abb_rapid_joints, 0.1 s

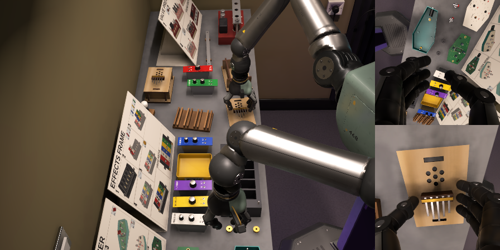R joints 28 115 -81 115 -38 3 -66, 182 -598 35, -3 1 -100, -94 35 3, 60, tips 0 -40 145, 23 38 147, 0 38 146, -23 38 147. L joints 127 2 -117 77 -74 41 -28, 563 -4 328, 0 0 -100, 98 -18 0, 22, tips 0 21 145, 23 -19 147, 0 -19 147, -23 -19 147. Torso joints 767. Base. Camera 819 468 1304, -23 -63 -74, -91 41 -6
T_ROB_R: MoveAbsJ [28.4,115.4,-80.6,115.1,-38.1,2.9,-66.4], vmax, fine, tool0;
T_ROB_R: g_MoveTo 60.0;
T_ROB_R: Set_thumb [0.0,-39.8,145.0];
T_ROB_R: Set_index [23.0,37.8,146.8];
T_ROB_R: Set_middle [0.0,37.9,146.5];
T_ROB_R: Set_ring [-23.0,38.1,146.5];
T_ROB_L: MoveAbsJ [126.7,1.7,-117.1,76.9,-74.0,41.4,-27.9], vmax, fine, tool0;
T_ROB_L: g_MoveTo 22.4;
T_ROB_L: Set_thumb [0.0,21.0,145.0];
T_ROB_L: Set_index [23.0,-19.2,147.0];
T_ROB_L: Set_middle [0.0,-19.1,146.7];
T_ROB_L: Set_ring [-23.0,-19.4,146.8];
Set_torso [766.7];
Set_base [0.0,0.0,0.0];

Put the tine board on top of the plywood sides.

T_ROB_R: MoveAbsJ [28.0,114.0,-81.4,114.2,-37.1,2.1,-66.5], vmax, fine, tool0;
T_ROB_R: g_MoveTo 46.8;
T_ROB_R: Set_thumb [0.0,-31.8,144.0];
T_ROB_R: Set_index [23.0,33.8,146.8];
T_ROB_R: Set_middle [0.0,33.9,146.5];
T_ROB_R: Set_ring [-23.0,34.1,146.5];
T_ROB_L: g_MoveTo 22.3;
T_ROB_L: Set_thumb [0.0,21.4,144.4];
T_ROB_L: Set_index [23.0,-19.1,147.0];
T_ROB_L: Set_middle [0.0,-19.5,146.3];
T_ROB_L: Set_ring [-23.0,-19.3,146.9];
